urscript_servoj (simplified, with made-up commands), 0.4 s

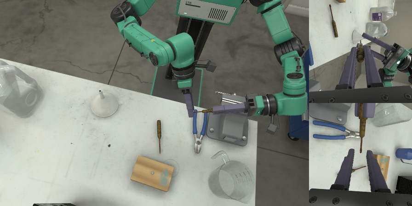R joints 76 28 -56 79 -111 78 -50, 575 -4 178, 44 38 -82, 89 -4 46, 26. L joints 53 40 -30 87 111 -72 -137, 567 76 199, 17 -92 -34, 11 -33 94, 14. Torso joints 761. Camera 886 -117 836, -43 -2 -90, -19 98 7
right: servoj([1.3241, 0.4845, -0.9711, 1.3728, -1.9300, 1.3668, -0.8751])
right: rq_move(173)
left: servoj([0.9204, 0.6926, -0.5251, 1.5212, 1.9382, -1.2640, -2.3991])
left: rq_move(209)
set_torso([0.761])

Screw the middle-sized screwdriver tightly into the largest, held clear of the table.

right: servoj([1.2739, 0.5428, -0.9709, 1.3302, -1.9498, 1.4121, -0.5747])
left: servoj([0.9765, 0.7433, -0.6224, 1.5124, 2.0126, -1.2136, -1.5285])
left: rq_move(254)
